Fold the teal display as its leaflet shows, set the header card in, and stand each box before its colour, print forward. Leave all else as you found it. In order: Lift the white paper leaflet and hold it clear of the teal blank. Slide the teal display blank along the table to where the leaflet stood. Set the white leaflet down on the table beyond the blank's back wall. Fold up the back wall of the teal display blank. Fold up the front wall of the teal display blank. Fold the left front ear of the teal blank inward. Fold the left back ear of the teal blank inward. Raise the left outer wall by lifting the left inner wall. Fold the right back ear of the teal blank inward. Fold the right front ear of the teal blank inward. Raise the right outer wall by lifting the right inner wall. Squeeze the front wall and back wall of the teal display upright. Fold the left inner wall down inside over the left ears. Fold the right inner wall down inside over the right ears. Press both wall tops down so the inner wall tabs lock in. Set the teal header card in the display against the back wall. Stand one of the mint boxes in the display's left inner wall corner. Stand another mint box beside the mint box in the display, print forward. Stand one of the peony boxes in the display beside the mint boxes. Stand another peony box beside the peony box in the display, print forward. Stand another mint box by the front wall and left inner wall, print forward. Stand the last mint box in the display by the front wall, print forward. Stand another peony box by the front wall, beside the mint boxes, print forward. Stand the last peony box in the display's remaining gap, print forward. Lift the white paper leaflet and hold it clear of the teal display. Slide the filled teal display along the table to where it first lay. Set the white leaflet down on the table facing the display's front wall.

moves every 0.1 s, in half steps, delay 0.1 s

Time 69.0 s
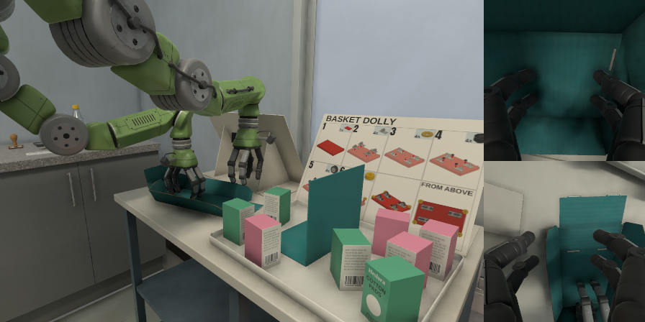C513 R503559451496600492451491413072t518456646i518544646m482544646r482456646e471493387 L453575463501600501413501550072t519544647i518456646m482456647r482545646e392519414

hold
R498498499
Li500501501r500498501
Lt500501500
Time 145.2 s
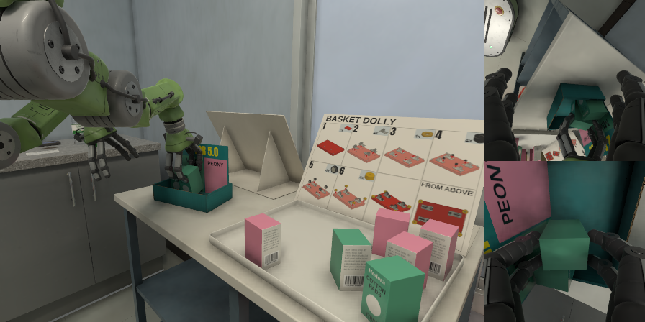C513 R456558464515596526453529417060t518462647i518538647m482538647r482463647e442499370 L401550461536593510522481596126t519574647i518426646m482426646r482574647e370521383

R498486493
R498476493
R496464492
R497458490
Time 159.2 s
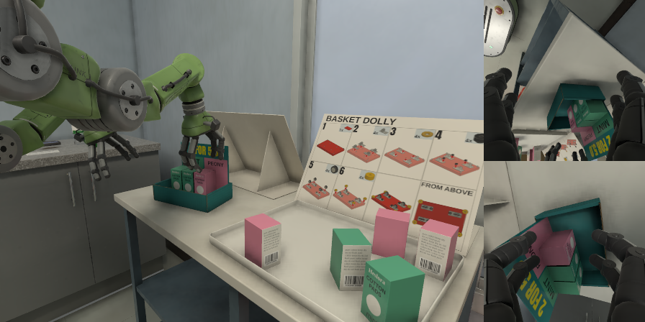C513 R477544442512597521425523439069t518458646i518542646m482542646r482457647e449501355 L401550461536593510522481596126t519574647i518426646m482426646r482574647e370523384

R561500393498576519500
R552502389497574518500e501500446 Le500502500
R548504386495574516500
R547504388494574515500
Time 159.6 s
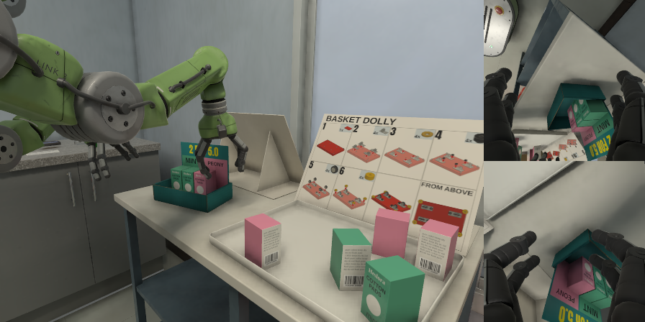C513 R490544419508598515401510489069t518458646i518542646m482542646r482457647e449502342 L402550461536593510522481596126t519574647i518426646m482426646r482574647e371523384

R547504388492576514500
R547504385492576514500
R546504387492574511500
R545504391491572508500
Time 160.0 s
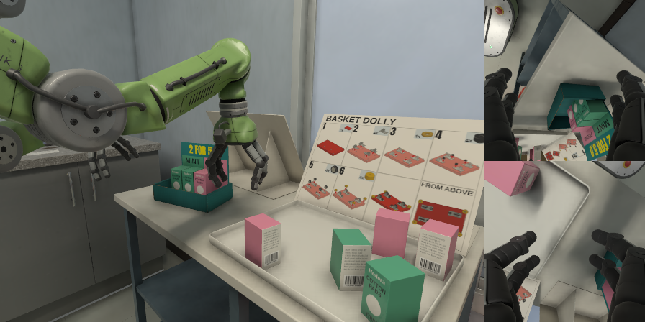C513 R500545394504600508410500544069t518458646i518542646m482542646r482457647e447503334 L402550461536593510522481596126t519574647i518426646m482426646r482574647e371523384

R538504406492562507500
R529504424492550504500
R520502450493532502500
R510500473496518502500
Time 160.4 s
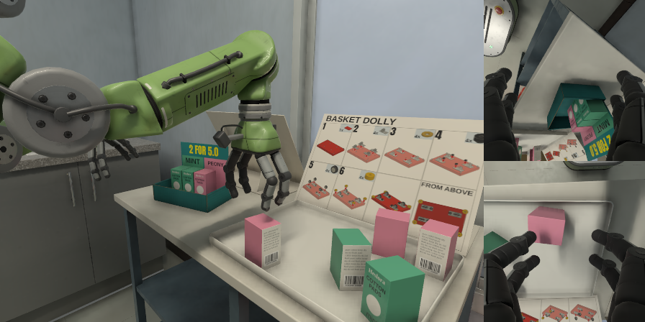C513 R508546375501600502437499578069t518458646i518542646m482542646r482457647e447503331 L402550460536593510522481596126t519574647i518426646m482426646r482574647e370523384

R507500480497512500500
R505500484497512500500
R503500490
hold
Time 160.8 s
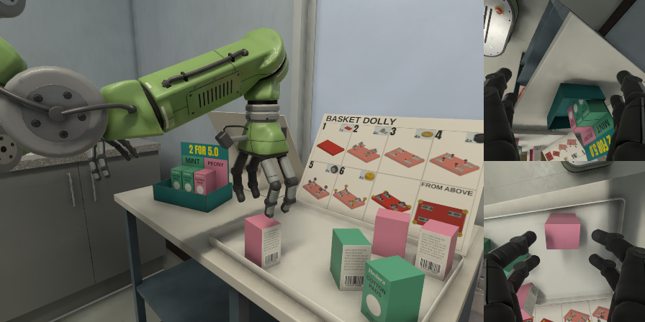C513 R510546372500600500445500584069t518458646i518542646m482542646r482457647e447502331 L402550461536593510522481596126t519574647i518426646m482426646r482574647e371523384

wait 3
R498498499
R497498500
hold
hold
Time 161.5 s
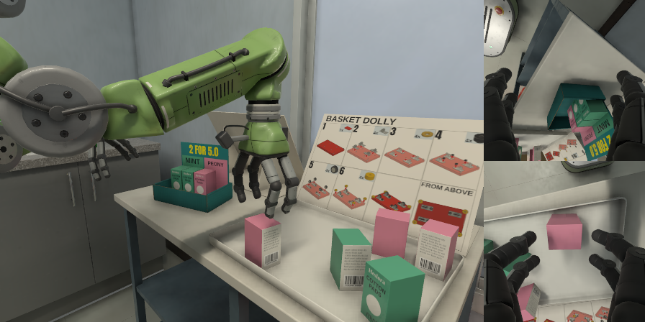C513 R510546371500600500445500584069t518458646i518542646m482542646r482457647e447502331 L402550461536593510522481596126t519574647i518426646m482426646r482574647e371523384

hold
R498526499t500505500i500495500m500495500r500505500
R498554499500502500500
R500558497t500505500i500495500m500495500r500505500
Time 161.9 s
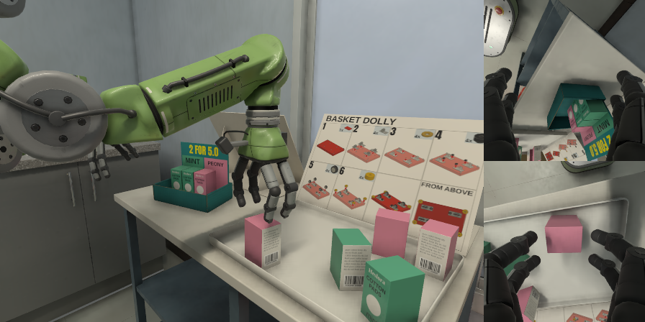C513 R509552371500600500445500584062t518461646i518539646m482539646r482460647e447506330 L402550461536593510522481596126t519574647i518426646m482426646r482574647e371523384

R500548497t500505500i500495500m500495500r500505500
R498528499t500505500i500495500m500495500r500505500
R498510499t500505500i500495500m500495500r500505500
R498502499t500499500i500501500m500500501r500501500
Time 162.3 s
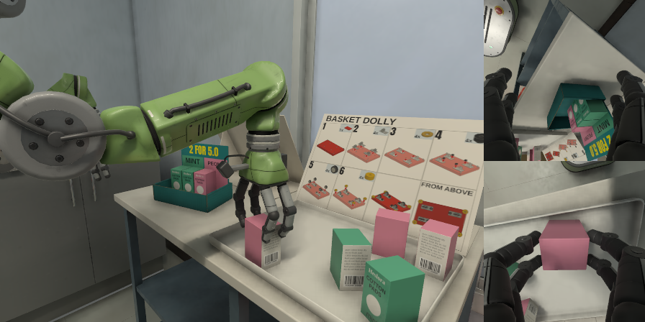C513 R510559371500600500446500584054t518465647i518535647m482535647r482465647e446509330 L402550461536593510522481596126t519574647i518426646m482426646r482574647e371523384

Rt500503499i500495499m500495499r500505499
Rt500507499i500489498m500489498r500510498
Rt500510498i500485497m500485497r500514497
Ri500486498
Rr500513498
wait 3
Re502514501
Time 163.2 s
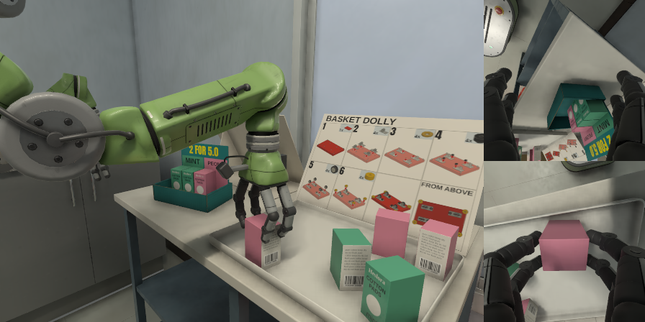C513 R509559371500600500446500584052t518466646i518534646m482533646r482466646e446509330 L402550461536593510522481596126t519574647i518426646m482426646r482574647e371523384

Re503524502 Le500496500
Re505528504 Le500490497
R500490500
R500470500
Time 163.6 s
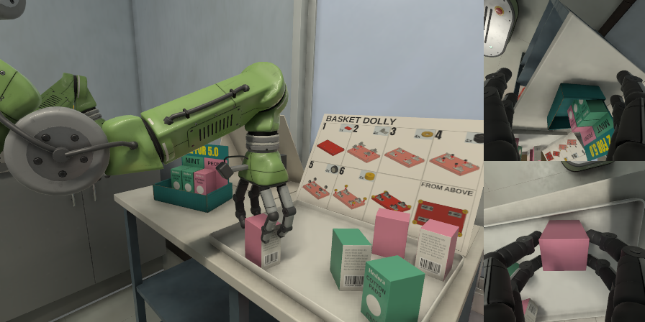C513 R510558371500600500446500584052t518466646i518534646m482533646r482466646e447513330 L402550461536593510522481596126t519574647i518426646m482426646r482574647e370522384

R498440499
R498408499e508444506 Le500502500
R495398506500494500500e508428506 Le500504500
R491412518501486498500
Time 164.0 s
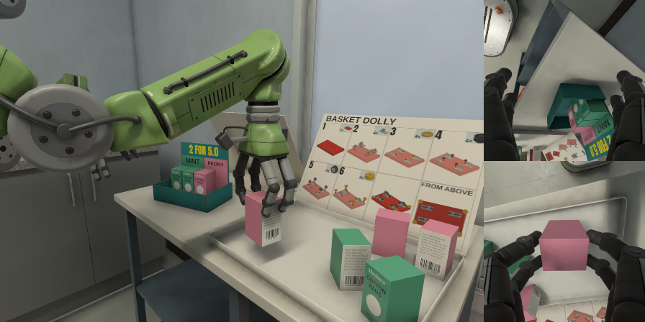C513 R509541372501600500444500583052t518466646i518534646m482533646r482466646e448503331 L402550461536593510522481596126t519574647i518426646m482426646r482574647e370523384

R484442538504472498500
R476468562505454496500
R467488583506438495500
R460496603507424490500
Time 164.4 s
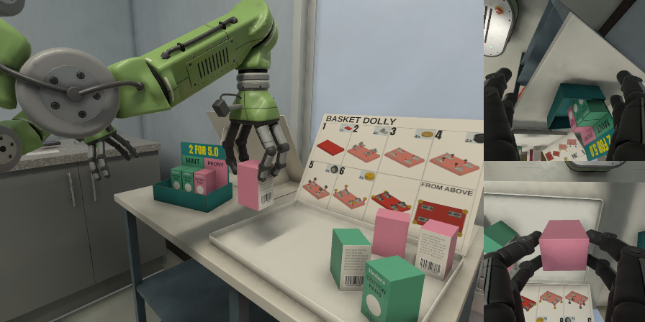C513 R504533385503600504420500561052t518466646i518534646m482533646r482466646e449498334 L402550460536593510522481596126t519574647i518426646m482426646r482574647e370523384

R455498616508414489500
R454498621508412486500
R454500621506412485500
R454500618506412482500
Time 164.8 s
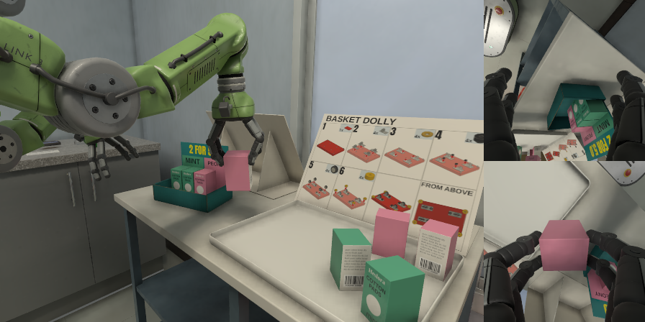C513 R495533411507599511400508499051t518466646i518534646m482533646r482466646e451499344 L402550461536593510522481596126t519574647i518426646m482426646r482574647e370523384

R452498619507412480500
R451500618506412479500
R448502611504414478500
R448504599504424478500
